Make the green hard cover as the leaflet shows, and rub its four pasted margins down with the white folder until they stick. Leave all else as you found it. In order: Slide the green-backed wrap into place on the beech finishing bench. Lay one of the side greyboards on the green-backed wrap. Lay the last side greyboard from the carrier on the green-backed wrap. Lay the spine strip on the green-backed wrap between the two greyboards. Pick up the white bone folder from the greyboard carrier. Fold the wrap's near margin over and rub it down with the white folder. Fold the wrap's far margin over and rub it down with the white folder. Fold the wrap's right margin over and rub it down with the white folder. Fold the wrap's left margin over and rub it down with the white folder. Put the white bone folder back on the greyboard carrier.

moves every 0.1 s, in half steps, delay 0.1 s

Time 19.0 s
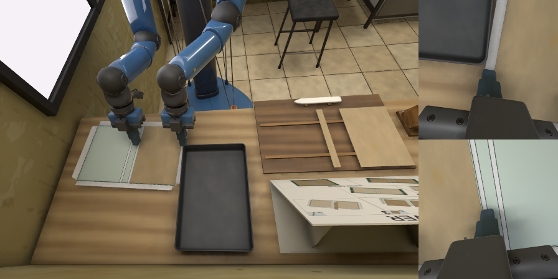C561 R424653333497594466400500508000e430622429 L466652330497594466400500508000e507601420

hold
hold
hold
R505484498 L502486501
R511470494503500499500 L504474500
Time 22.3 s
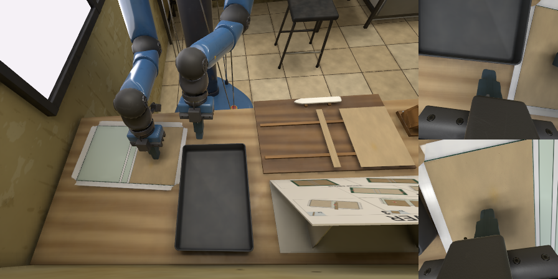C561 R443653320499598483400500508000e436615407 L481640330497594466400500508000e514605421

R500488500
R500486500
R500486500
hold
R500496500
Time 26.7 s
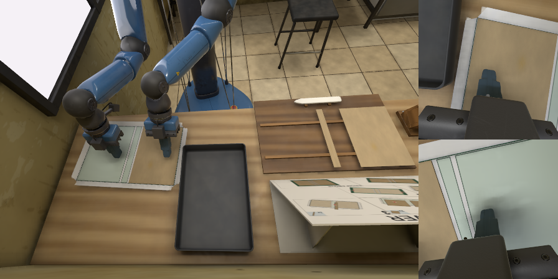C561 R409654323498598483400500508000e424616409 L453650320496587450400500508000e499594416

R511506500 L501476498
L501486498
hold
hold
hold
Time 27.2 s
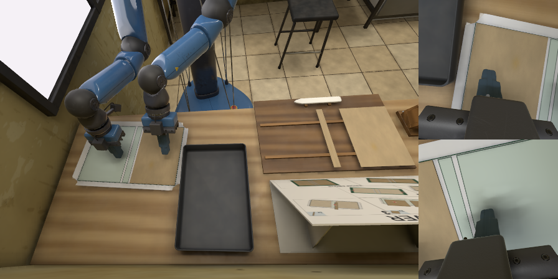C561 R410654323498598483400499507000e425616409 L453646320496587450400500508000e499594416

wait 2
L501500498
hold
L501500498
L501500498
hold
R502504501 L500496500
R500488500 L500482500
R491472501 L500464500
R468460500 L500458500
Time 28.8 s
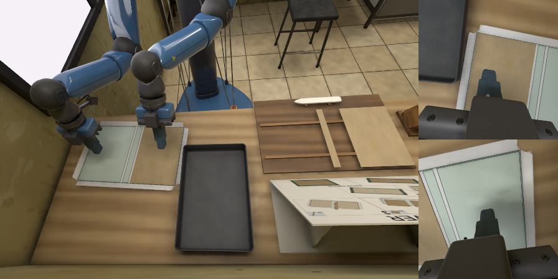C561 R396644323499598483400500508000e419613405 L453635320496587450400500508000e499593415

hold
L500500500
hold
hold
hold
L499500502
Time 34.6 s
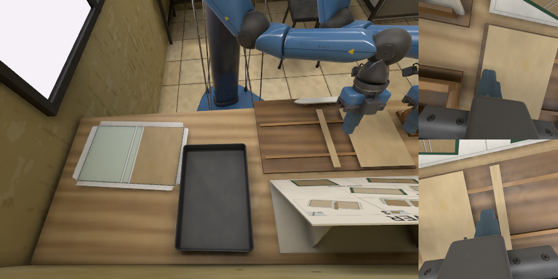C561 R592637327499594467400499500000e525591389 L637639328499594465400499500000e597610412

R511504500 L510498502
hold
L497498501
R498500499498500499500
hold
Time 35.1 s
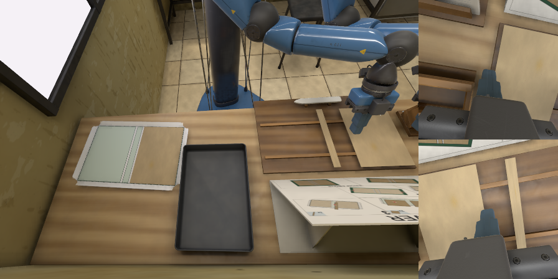C561 R598639328500594466400500499000e529587388 L642639328500594466400500499000e599608411

R499510502 L500510500
R495526502 L498526499
R495536502 L496536500
R496534500 L496534500
R498528499 L498528499
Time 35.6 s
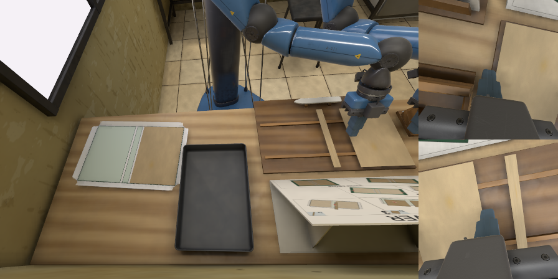C561 R597644328500594466400500499000e528589389 L641644329500594466400500499000e598609412

R500522500 L500522500
R502516501 L497516501
R504510502 L495510502
R508504501 L491506501
R511502500 L489502500
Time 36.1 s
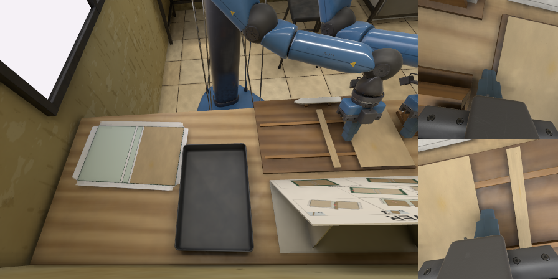C561 R597650328500594466400500499000e528588389 L641650329500594466400500499000e597610414

R509500499 L491500501
hold
L492500499
hold
hold
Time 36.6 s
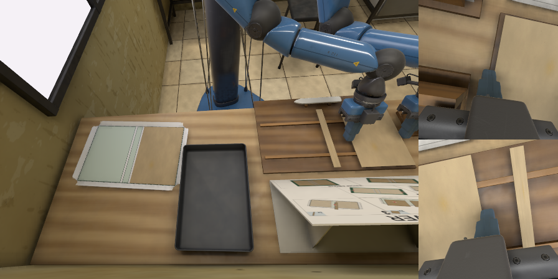C561 R598650328499594466400499499000e530586388 L640650329501594466400501499000e596611414

L493500501
hold
R504490502 L491490501
R500472500501498498500 L487474499
R483458493501496498500 L470460498500496504500
R458454486501492498500 L444456498500492504500
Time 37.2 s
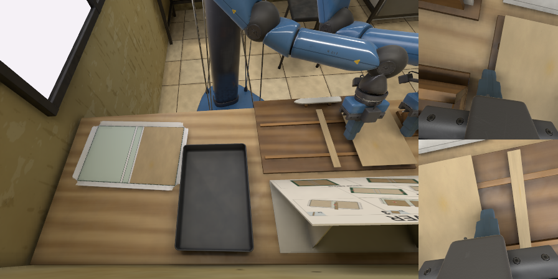C561 R597646328499594466400498499000e529587389 L639646328501594466400501498000e596611414

R437458484499488497500 L425460498499490502500
R428462480499486497500 L413464495499490502500
R424466480501486498500 L408468495501488503500
R424468480502486496500 L408470495501488503500
R424470478501486498500 L408472495501488503500
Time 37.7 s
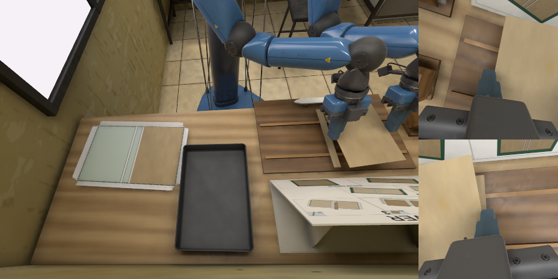C561 R578636323503594466401499487000e516600389 L619636328505594466401501487000e588613414

R424470478501486498500 L408472495499488502500
R427470482499488497500 L412472497498488504500
R435474485499488497500 L419474496498490504500
R455480489501490498500 L438480497501494503500
R483490495 L468490497
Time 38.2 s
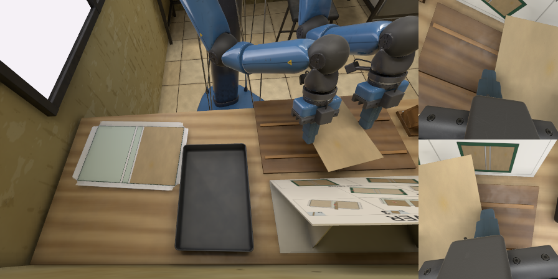C561 R556629317507594466403499476000e502608388 L597629327510594467403501475000e578614414

hold
hold
hold
hold
L492498499 B499497496
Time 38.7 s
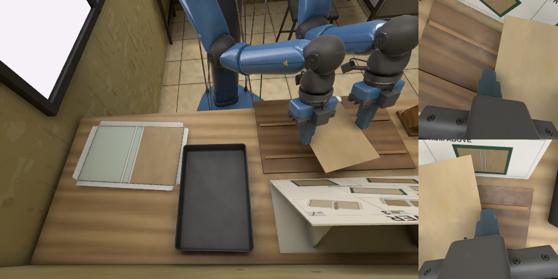C561 R556629316507594467403499475000e502608388 L596628327509594467403501475000e578614413

B497492485
B495484472
L487496499499500502500 B493477459
B490471448
B488466439
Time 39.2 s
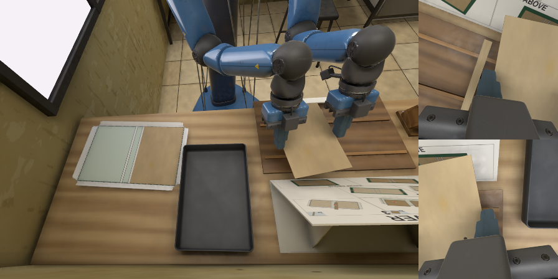C561 R528629313503594466401498488000e483608391 L569629318505594467401500487000e562614407

B487462432
R505496505 B486461429
B485460427
B486461429
B487464434
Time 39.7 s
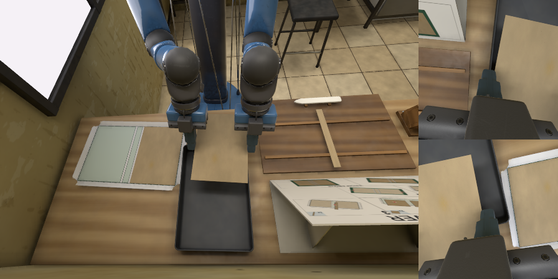C561 R465629318494594467401499515000e443608405 L506629312496594467401501514000e523614399

B489469442
B491474452
B494480464
B496487477
B499495490
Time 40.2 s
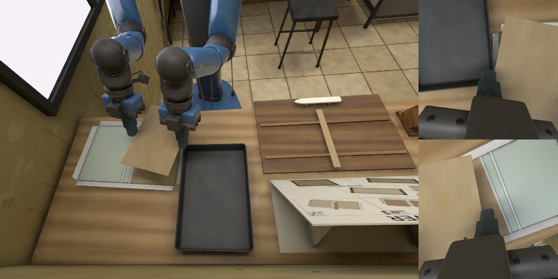C561 R430629329489594468405499530000e423608418 L469628317491594467405501530000e502614399

hold
hold
hold
L492498503
hold
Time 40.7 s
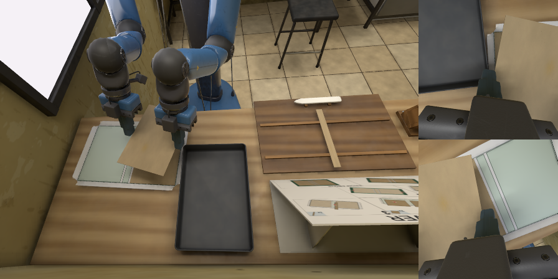C561 R429629329488594468405498531000e421608419 L468629317490594468405501531000e499614399

hold
hold
hold
R467510495500494498500 L456510505500496502500
R426522494500488498500 L417522511500490502500
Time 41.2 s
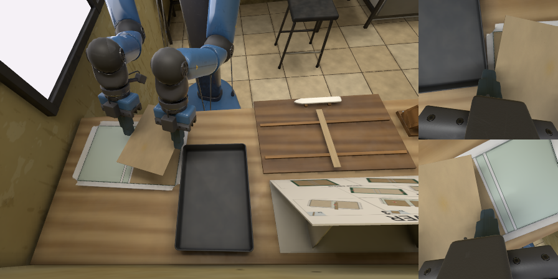C561 R426630329488594468404498530000e420608420 L465630317491594467404501529000e498614400

R406526493500486498500 L399526514500488502500
R403526491497486496500 L395526513500488502500
R406528493497486496500 L397526512500490502500
R408528492500486498500 L399526512500488502500
R410528492500486500500 L399528512498488502500
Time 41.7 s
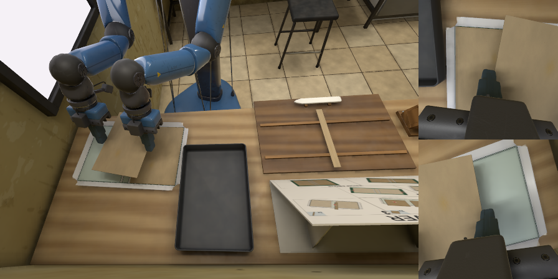C561 R398638327493594467402499517000e408610421 L439638320496594467401501517000e486611399

R410530492498486498500 L401528512499488504500
R420534492500488498500 L411532512501490504500
R436536494500490498500 L429534511500492502500
R461538498 L457534507
R484534501 L482530503499498504500
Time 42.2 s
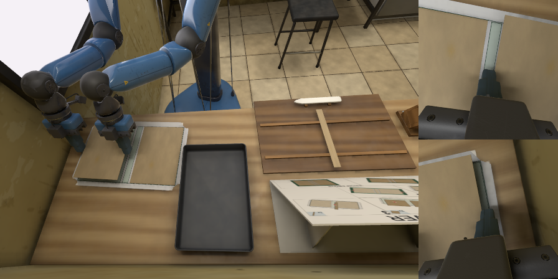C561 R378647325497594466400500508000e399609421 L420647322499594466400502508000e476605398

R498518500500498500500 L496518501
R502504502
L498500500
hold
L498500502
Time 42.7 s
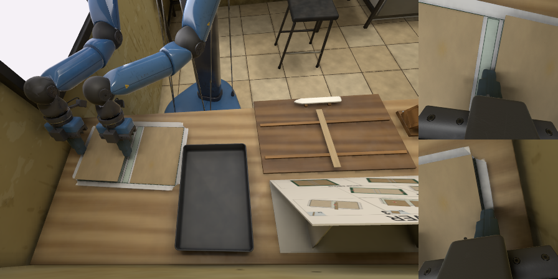C561 R378650325497594466400499507000e399609421 L419650322497594466400500508000e476606398

R500500502 L498504502
R500502502 L498508502
R500504502 L498510502
R500506502 L498508502
R500506500 L498508502
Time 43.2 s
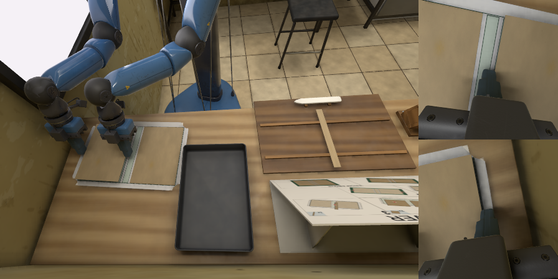C561 R377651326497594466400499507000e399609422 L419652322497594466400500508000e476606399

R500506500 L498506500
L498504500
hold
hold
R502500502 L500500500
R504500501 L502500500
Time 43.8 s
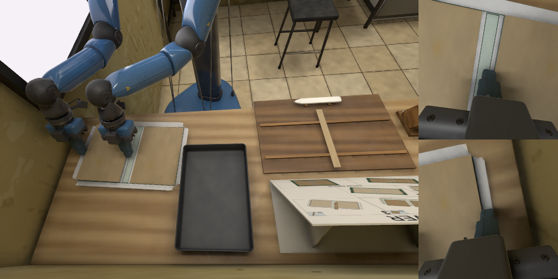C561 R377652326497594466400499507000e399609422 L419653322497594466400500508000e476606399

hold
hold
R500500500 L502500502
R498500500 L504500501
R496498501 L504500499
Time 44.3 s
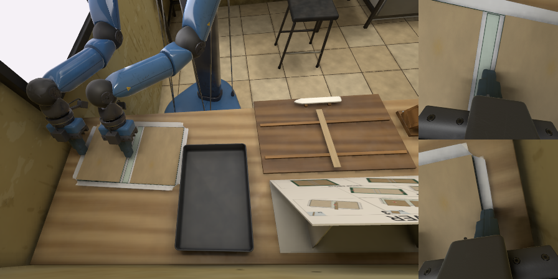C561 R377652326497594466400499507000e399609422 L419653323497594466400500508000e477606399

R496498501 L504500499
L504500499
R498500500
hold
hold
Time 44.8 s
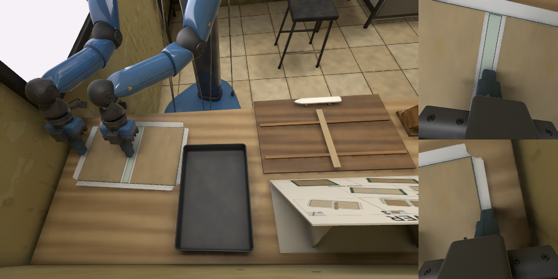C561 R377652326497594466400500507000e399609422 L420653322497594466400500508000e477607399

R500488500 L502478502500500500534
R500476500 L506452501
R500466500 L522432500
R500462502 L545426501500498500500
R502460502 L571444503
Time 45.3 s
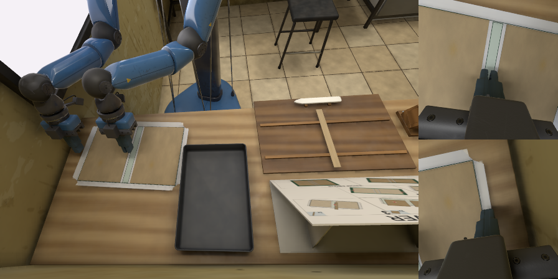C561 R377645326497594466400500507000e398608421 L425640323497594466400500508017e479607399

R502464500 L594468503
R500480498 L602486502
R500494500 L606496501502498498500
L606500503502496498500
L606500503
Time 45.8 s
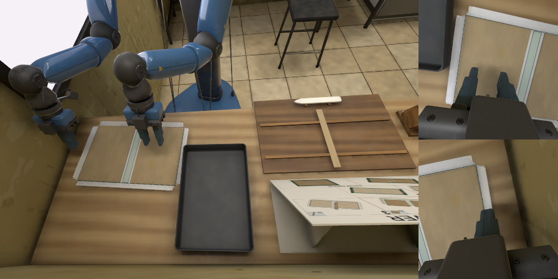C561 R377640326497594466400500507000e398608420 L452635324498594466400500506034e493615404

L606500503
L606500503500498500500
L604500504
L604500504
L604502504500498498500
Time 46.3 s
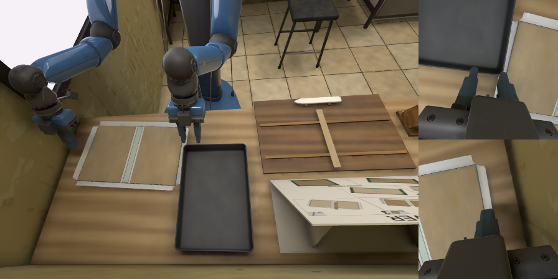C561 R377640326497594466400500507000e398608420 L478635325498594466400499505034e503618409

L604502504
L604500504
L604498504500498500500
L604500504
L604500506500498498500
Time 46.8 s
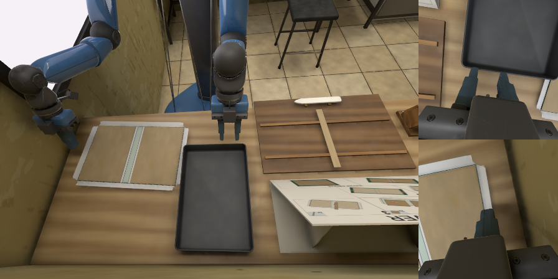C561 R377641326497594466400500507000e398608420 L510635326498594466400499504034e514621414

L604500504500498498500
L604500504
L604498504500496500500
L604498504
L604500504
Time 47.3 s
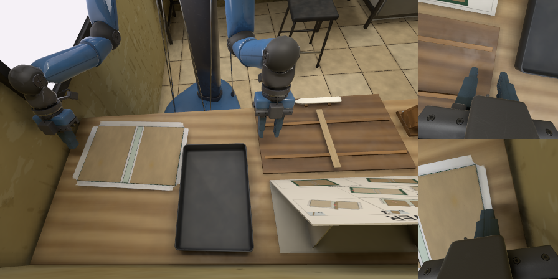C561 R377641326497594466400500507000e398608420 L536635327499594466400499502034e519620414

L604500504
L604500504500498498500
L604500504
L604502504
L602506504500498500500
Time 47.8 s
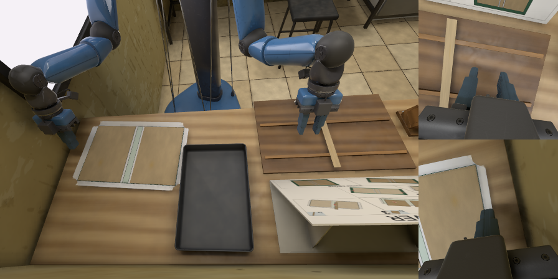C561 R377641326497594466400500507000e398608420 L565635328499594466400500501034e529618410

L590518504
L571524503500498498500
L541516502
L512504500
hold
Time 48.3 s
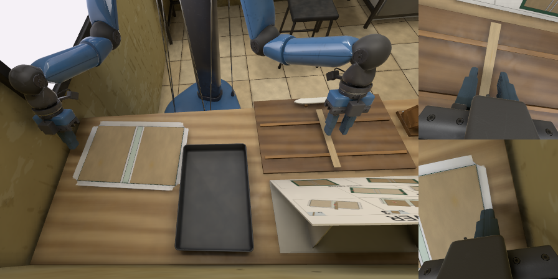C561 R377640326497594466400499507000e398608420 L584640328500594466400500500034e538615407

hold
hold
L498522500
L498542500
L498540502
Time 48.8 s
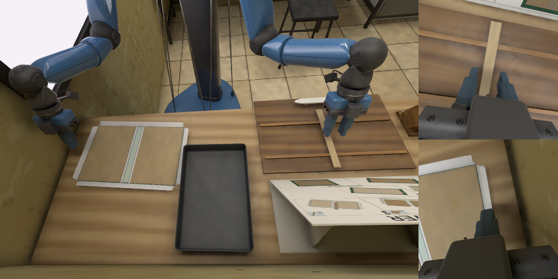C561 R377641326497594466400499507000e398608420 L584643328500594466400500500034e538615407

L500526502
L500518502
L500516500
hold
L500502500
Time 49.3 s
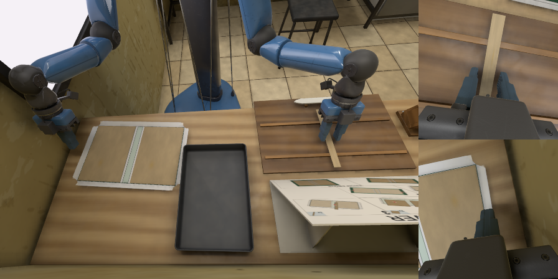C561 R377641326497594466400500507000e398608420 L584650328500594466400500500034e536616409

hold
hold
L500498500500500500481
hold
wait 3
L500500502
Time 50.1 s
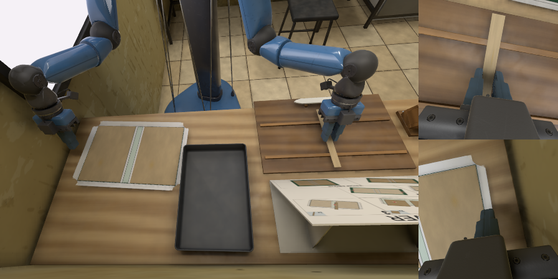C561 R377641326497594466400500507000e398608420 L584650329500594466400500500019e536616409

hold
L500500500500500500495
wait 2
L496478501
L490456500
L463450498
L435458498
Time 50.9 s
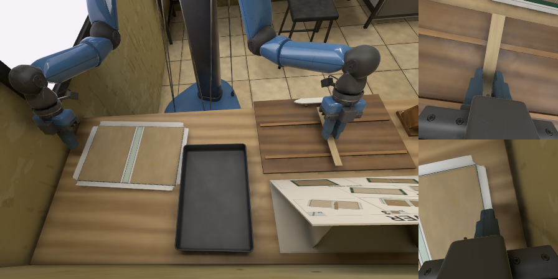C561 R377641326497594466400499507000e398608420 L583645328500594466400500500019e536616408

L413474498
L400488496500502502500
L398496496
L398500496500502500500
L398500496
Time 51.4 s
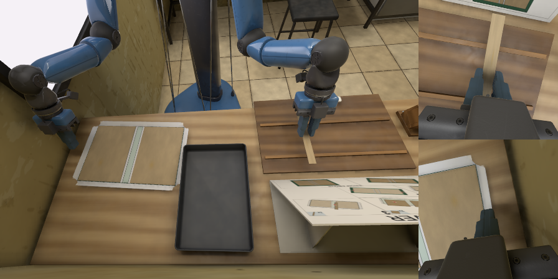C561 R377641326497594466400499507000e398608420 L559639328500594466400500500019e527619411

L398500496500502500500
L398500498500502502500
L398500498500502502500
L398500496
L398500496500502502500
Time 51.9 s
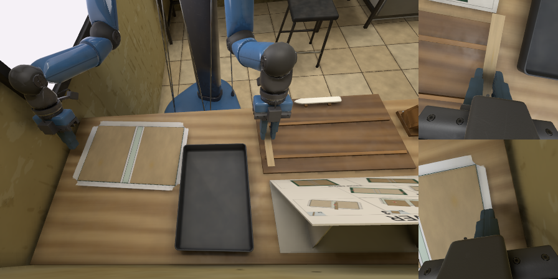C561 R377641326497594466400499507000e398608420 L528639326500594466400500502019e517621416

L398500496
L398498496500502500500
L398498496500504500500
L398500498
L398500498
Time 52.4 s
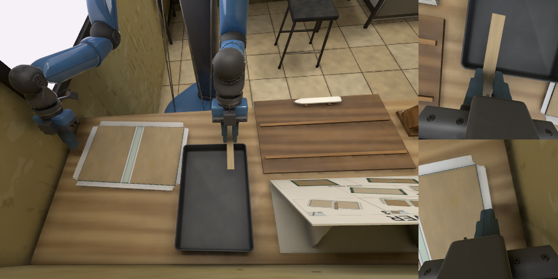C561 R377641326497594466400499507000e398608420 L499639325499594466400501504019e510621414

L398498496
L398500496500502502500
L398498496
L398498496500502500500
L398498496
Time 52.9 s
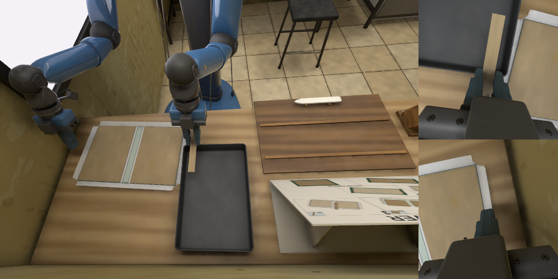C561 R377641326497594466400499507000e398608420 L474639324499594466400500504019e503619410

L398500498498502500500
L398500498
L398498496500502502500
L398500496
L400506498500502502500
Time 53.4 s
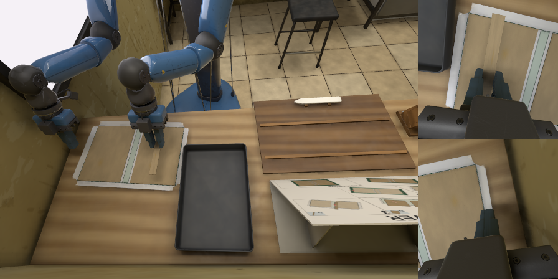C561 R377640326497594466400499507000e398608420 L442639323498594466400500506019e486612401

L404512497
L423526498498502500500
L447538500
L474542500500502502500
L492536499
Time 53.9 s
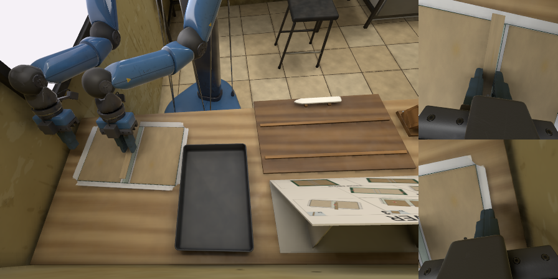C561 R377641326497594466400500507000e398608420 L421646322498594466400501507019e477606399

L500520500
hold
hold
L500504500
L500510498
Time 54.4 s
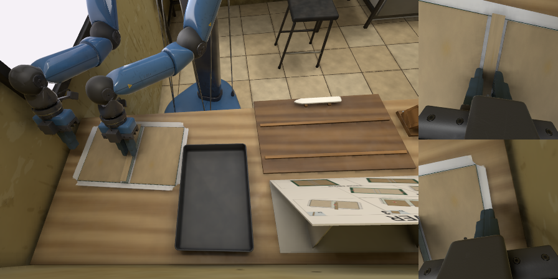C561 R377641326497594466400499507000e398608420 L421650322497594466400500508019e478607399

L502510498
L502506500
L500506502
hold
L500502500
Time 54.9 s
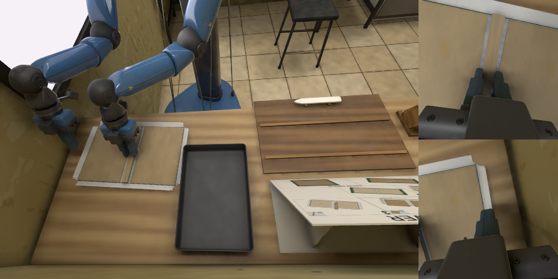C561 R377641326497594466400500507000e398608420 L421652322497594466400500508019e478607399

hold
L500500500
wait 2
L500500500500502500510
L500500500500502500507
hold
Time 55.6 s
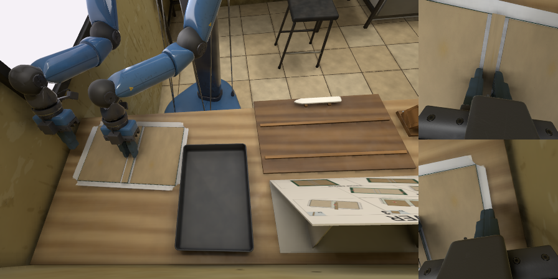C561 R377641326497594466400500507000e398608420 L421653322497594466400500508019e478607399

hold
hold
hold
hold
hold
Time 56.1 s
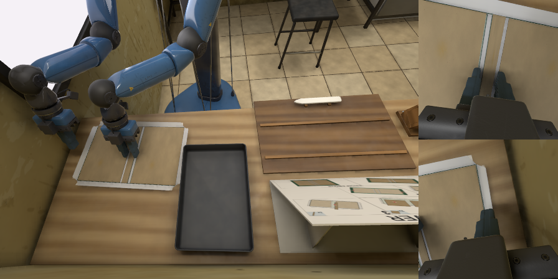C561 R377641326497594466400500507000e398608420 L421653322497594466400500508026e478607399

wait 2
R518512487507518483500 L500494502
R534522474515534467500 L500490502
R540524469518538463500 L500490498
R542524469518538461500 L500492498
R542524469518540461500
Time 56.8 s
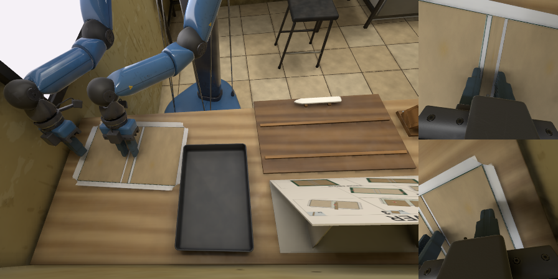C561 R384645320513596476407520532000e397602412 L421651322497594466400500508026e478607399

R538520474517536465500
R524510484509522478500
R507502495
hold
hold
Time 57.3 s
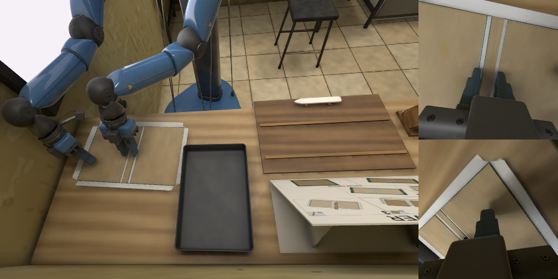C561 R390649316528594481422534553000e394594404 L421651322497594466400500508026e478607399

R500500500500500500500
L504500499
R498508500 L526500500
R496516503 L548500498
R498516502 L556502497
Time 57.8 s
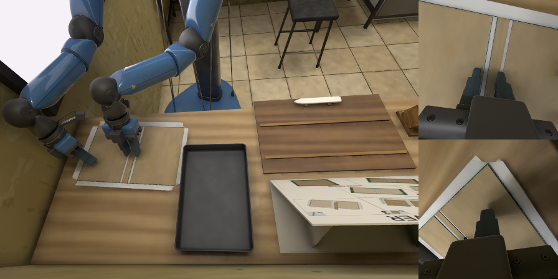C561 R390651316528594481422534553000e394594404 L426651322497594466400500508026e481609400

R500514500 L552504496
R500512500 L534508497
R500512500 L514510500
L502506500
L500506500
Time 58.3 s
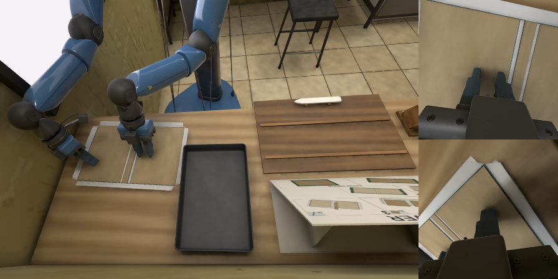C561 R390653316528594481422534553000e394593404 L434652321497594466400500508026e486612402

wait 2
L498504498
hold
L496502499
L494502499
hold
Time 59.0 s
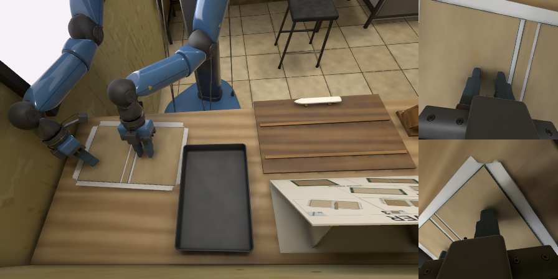C561 R390653316528594481422534553000e394593404 L434652321497594466400500508026e485611402

L496504499
hold
hold
hold
L502480498500502498514
